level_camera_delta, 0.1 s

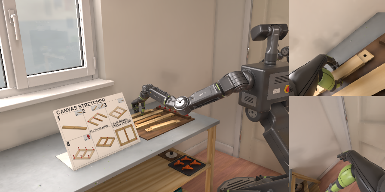R 840 424 2023, -79 61 1, 17 21 96, 96, tips 15 -12 123, 21 106 124, 4 106 125, -13 107 122, -28 104 102. L -49 682 1784, -1 100 -1, 68 0 -74, 30, tips 15 -24 124, 23 -70 125, 6 -69 125, -10 -40 60, -21 -40 55. Base. Camera 712, -1 30 95, 100 2 0

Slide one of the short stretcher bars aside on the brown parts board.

R500500500 L479498490500500500485t503472491i499514497m500515495r500499497l500499498 B500500500
